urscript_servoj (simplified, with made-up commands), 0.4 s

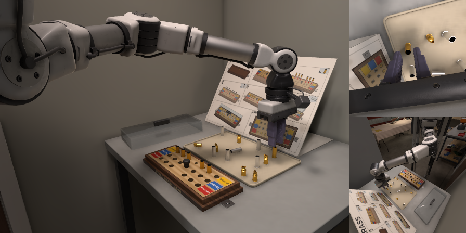R joints -12 95 107 76 81 75 53, 792 -250 58, 0 0 -100, -91 42 0, 22. Torso joints 665. Base. Camera 73 -390 374, 79 52 -32, 53 -84 -6
servoj([-0.2130, 1.6632, 1.8640, 1.3333, 1.4069, 1.3100, 0.9217])
rq_move(204)
set_torso([0.665])
set_base([0.000, 0.000, 0.0000])

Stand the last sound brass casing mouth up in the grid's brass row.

servoj([-0.2122, 1.6418, 1.8799, 1.3287, 1.4243, 1.2889, 0.9214])
